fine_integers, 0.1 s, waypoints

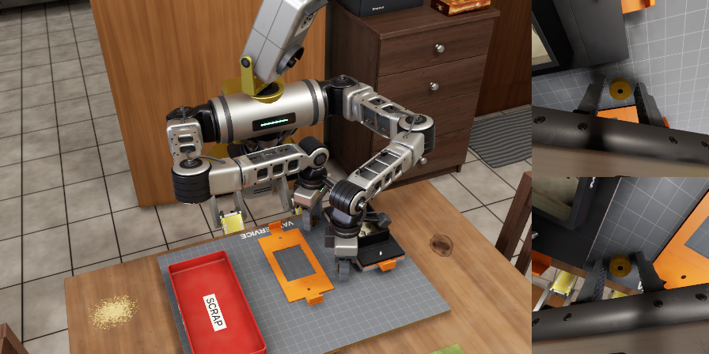R 313 27 29, 0 0 -100, 67 -74 0, 42. L 493 32 29, 0 0 -100, 92 -39 0, 42. Base. Camera 1303 -369 968, -77 22 -60, 31 95 -5
31347,2739,2860,29314,11267,14,4185,49334,3223,2923,26194,17337,-48,4175,0,0,0

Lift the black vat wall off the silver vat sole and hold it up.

31342,2743,4955,29300,11297,27,4185,49200,3309,6541,26186,17352,-26,4175,31,-15,-3
